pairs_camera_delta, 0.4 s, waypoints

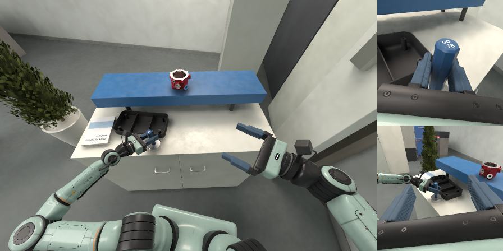R 132 46 394, -84 -39 38, 52 -78 34, 94. L -189 54 732, 70 -39 60, 70 57 -43, 32. Camera 1614, 0 -60 -80

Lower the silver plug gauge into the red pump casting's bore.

R: position x=+0 y=+0 z=+0 | L: position x=+0 y=-21 z=-28 rotation rx=+0.0 ry=+0.0 rz=+0.1 grip=-10
